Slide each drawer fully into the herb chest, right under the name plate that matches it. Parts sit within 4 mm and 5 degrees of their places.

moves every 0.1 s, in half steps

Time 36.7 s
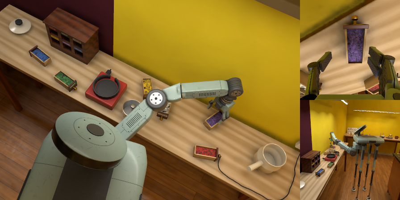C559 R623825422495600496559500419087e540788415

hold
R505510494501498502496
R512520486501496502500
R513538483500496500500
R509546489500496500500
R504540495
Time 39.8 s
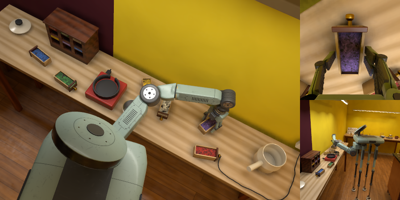C559 R617835413494600496561501421070e532790423

R514500512
R524500520
R530500525
R524500517
R513500508
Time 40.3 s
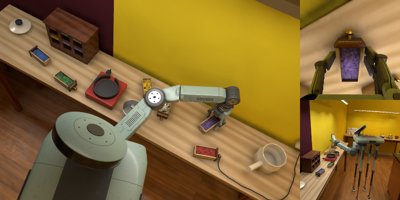C559 R623835417494600496561500421070e538792419

hold
R501500502
R500500500500500500474
hold
R500500500
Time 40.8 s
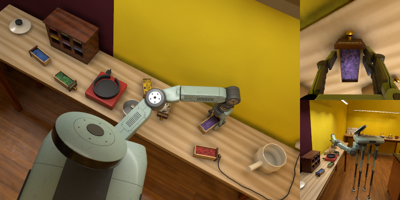C559 R623835418494600496561501421060e539792419

hold
hold
hold
hold
hold
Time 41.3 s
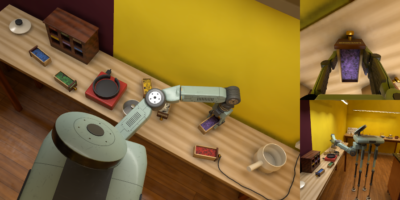C559 R624835418494600496561501421053e539792419

hold
hold
R500494500
R500484500
R500470500
R497462500500498500500
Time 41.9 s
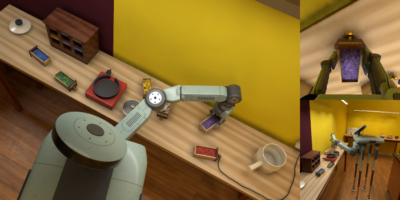C559 R624831418494600496561500421053e539791418

R485462503502492499500
R469468508502486499500
R452472515502480499500
R441476518500476497500
R431478520500470497500
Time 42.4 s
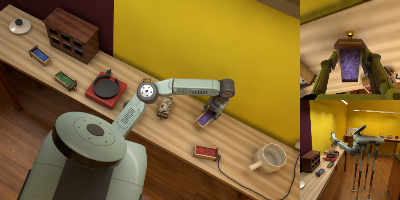C559 R613824421497600497573500432053e529785423

R420480523500466500500
R411482524500462500500
R404484527500458500500e404488537
R399484531500454500500e404502537
R395486531500450503500
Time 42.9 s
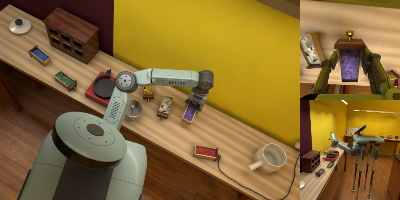C559 R588819428500600497593499464053e504781433

R388486533500448503500
R384486534498446501500e390506518
R382486535498446501500e392514514
R379488537500442503500e384504500
R378486536500442503500
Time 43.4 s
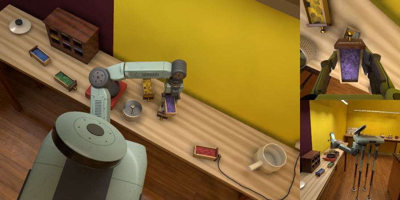C559 R557816437500600498599500514053e474781436

R376486537498440501500
R375488538498438501500
R373488539498436501500
R372488540498436501500e392498449
R372488540498436501500e399504445
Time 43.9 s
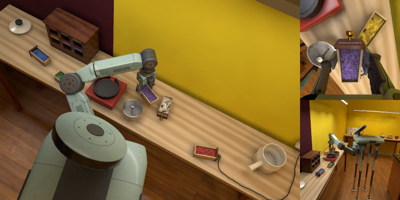C559 R527813446502600498580500561053e443778425

R373492539497436500500
R374492541497436500500
R374492541499436498500
R374494541499436498500
R373496539499438498500e440510440
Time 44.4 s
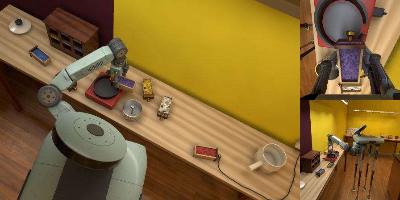C559 R491811457506600498527500596053e421779408

R374496541499438496500
R375498543499440496500
R374500541500442497500
R373504542500444497500
R374504544502446499500e476518473
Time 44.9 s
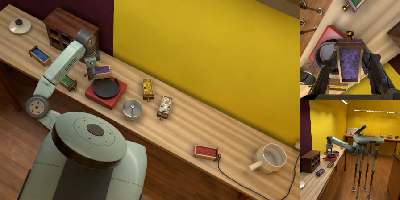C559 R457811468510599502473501596053e410781394

R379508545500450500500e482522488
R382510545501452502500e488516494
R383510547500454503500e496506498
R389512545500456503500
R395516546500458503500
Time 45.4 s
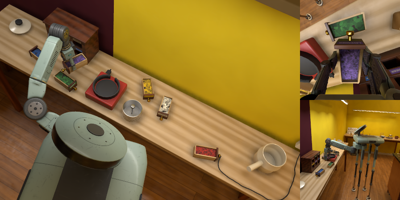C559 R426814480508600505435502576053e407785393

R404518544501462504500
R417520542501468504500
R429522539500470503500
R444528535500472503500
R459530529500476503500
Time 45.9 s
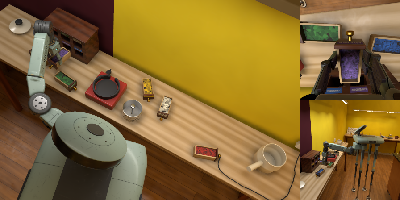C559 R406820489505600505416501554053e410787400

R481524521501480502500
R496516515501484502500
R501508509
R502504503500498500500
hold
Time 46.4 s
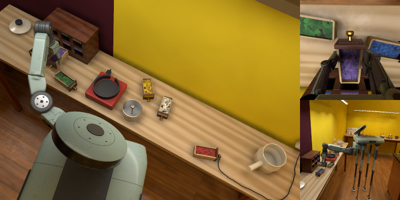C559 R405823492503600506411500546053e411789402

hold
R501498502502502499500
R502496506
R505498514
R511500519
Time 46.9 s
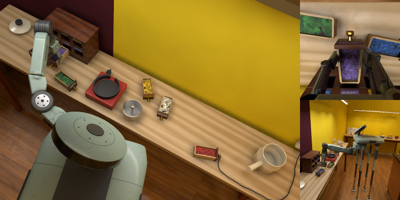C559 R406823494504600506412501547053e411789403

R515502524
R513502525
R513502525502500499500
R513502525
R513502525
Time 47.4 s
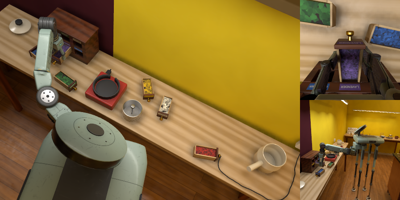C559 R409824500505600507412501547053e416790410

R513500525
R512500521
R510498517
R505498511
hold
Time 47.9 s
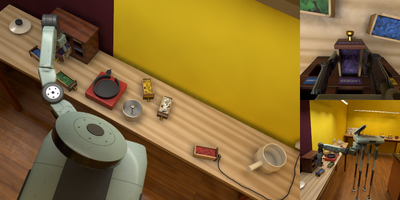C559 R412824505505600507412501547053e420790415

hold
R500500500
hold
R501500502500500500517
hold
R501500502
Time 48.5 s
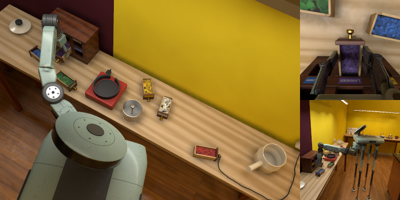C559 R412824505505600507412501547060e421790415

hold
R499500498
R497500495503500498500
R491502484511500495500
R482504468520500490500
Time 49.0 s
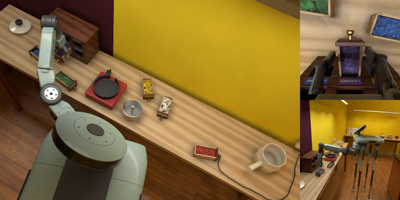C559 R411824504506599510412500547070e417790412

R477504457525500487500
R475504454528500485500
R477504455528500485500
R477502457527500486500
R483502466521500488500
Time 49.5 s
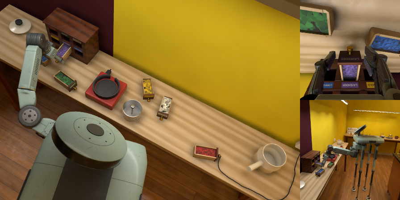C559 R405825492517592534412499547070e399797386

R492502481511500492500
R498502494503500498460
R499504498
R497504500
R497504500
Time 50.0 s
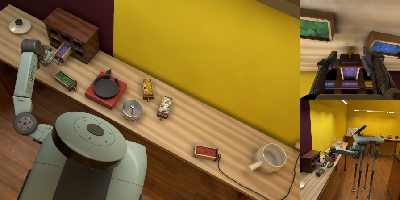C559 R404826490520590539411500547059e397799381

R501504502
R503502505
R509500516
R515498528e509502530
R522498541
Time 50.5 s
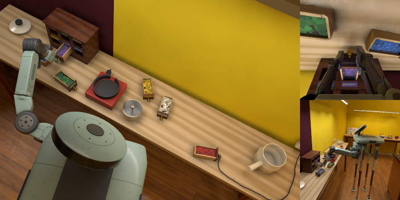C559 R405826493520590538411500547030e398799384

R528498549
R525496549
R525496546
R521498539
R518498532
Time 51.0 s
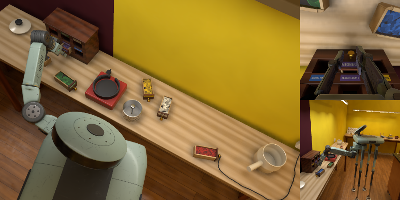C559 R412825505520590538412500547030e403798396

R512498523
R508498514
R503500508
R501500504502500499500
hold
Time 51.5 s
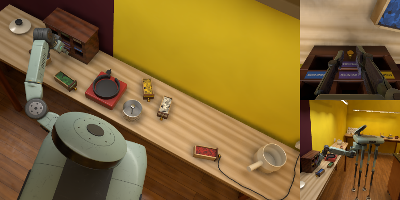C559 R413825508520590538411500546030e405798399

hold
R497498492500500500540
R492498481500500500540
R482496464500500500540
R476494453500502500540
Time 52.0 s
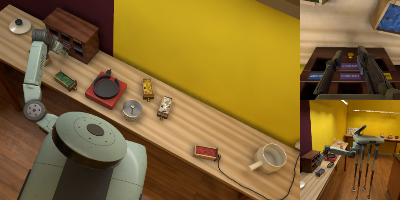C559 R412825504520590538411500546041e403798395

R481492450497510502537
R490494448491520504500
R499494451486532508500
R505494452484540512500
R511494453482546516500
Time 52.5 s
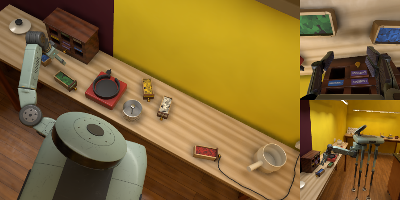C559 R409823491522594527423499564078e401796390

R515498455481550518500
R517500456482554523500
R520500456483558527500
R521502458485560530500
R522504462488558531500
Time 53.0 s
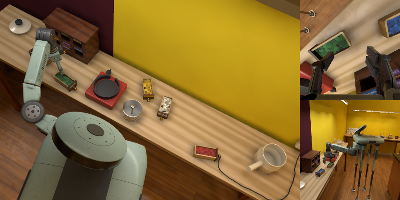C559 R414823479507600504464499593078e404790391

R524504461492560533500e500486486
R525504463494560533500
R523504466499558533500
R523506471501556532500
R520506473504552529500
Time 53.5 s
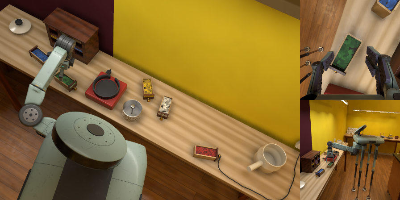C559 R420824470478597505517499599078e403786385

R520506476507550527500
R518506480509544523500
R514504485510538520500
R509504491509532516500
R503504498507524513500
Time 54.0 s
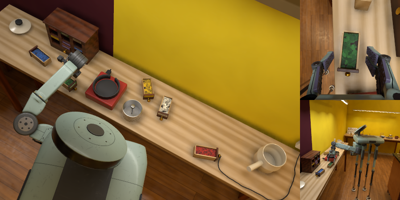C559 R424825465463590524554499584078e400786374

R500502500505512507500
hold
hold
hold
R499510498497500500500
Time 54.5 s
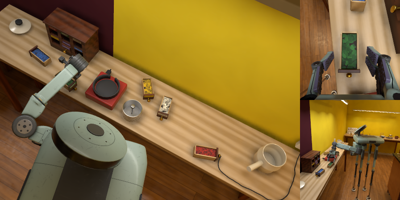C559 R424826465462588528558499581078e400786373

R499522498
R499536498
R500542500
R500532500
R500520500500500500466
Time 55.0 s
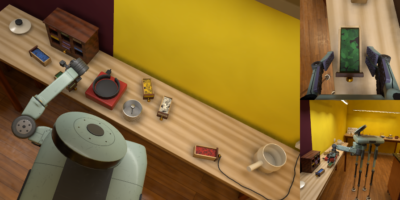C559 R424834465462588527558500581078e399790373

R500508500
R500506500
hold
hold
hold
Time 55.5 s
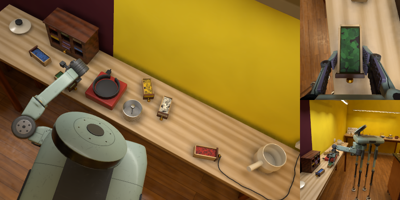C559 R424835465462588527558500581053e398790373

R500492500
R500484500
R500472500
R498462501500502500500
R493456507500512500500
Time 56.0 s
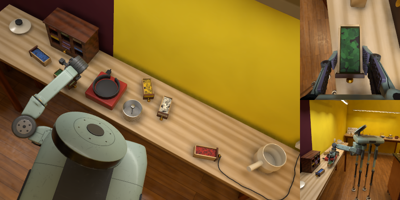C559 R424829465463589527560500580053e399788373

R487456517500524500500
R481456528500534500500
R476458535501542502500
R475458540501550502500
R473460544501556502500
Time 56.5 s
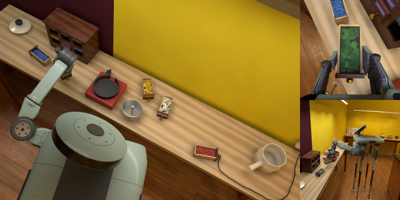C559 R418817474475589539585500553053e398790371

R471462548500560500500
R471464548503562500500
R471468548503562500500
R471470548501562502500
R474474546501560502500
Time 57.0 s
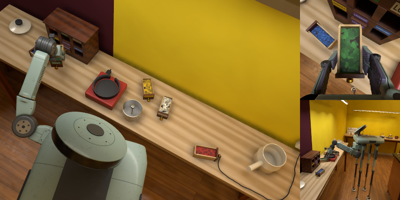C559 R410809487501589546600500500053e397797378

R477476544501560502500
R482480537501554502500
R488486531501546502500
R492492523501538502500
R498496514501530502500
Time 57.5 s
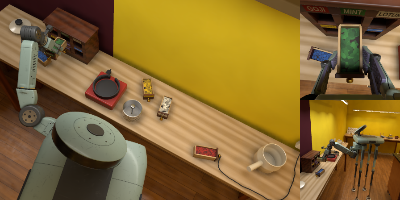C559 R407805495520588542591500458053e401798391

R502498506501518502500
hold
hold
hold
R500500503
R500498507
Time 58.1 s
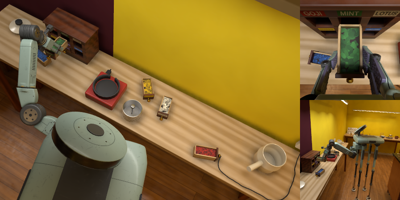C559 R407805496522588542588500453053e402798393

R505500514
R510502520
R512504523
R512502523
R515502524
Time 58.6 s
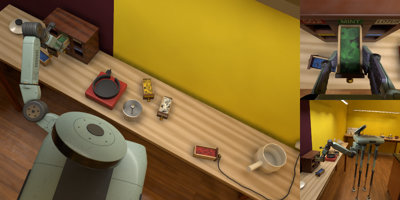C559 R409805501522588541588500453053e405797398

R513500525
R513500525
R512500523
R511500519
R507500513
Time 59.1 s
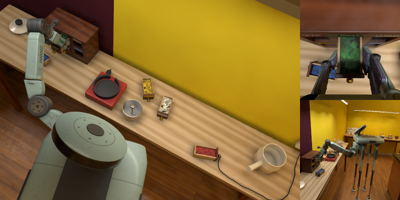C559 R413805507522588541588500453053e408796403

hold
hold
hold
hold
R501500502499500498517
R502500503
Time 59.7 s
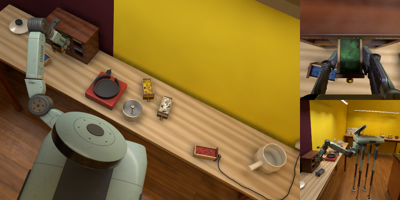C559 R413806508522588541588500453053e409796404

hold
R499500498
R494500492
R489502481
R478504459
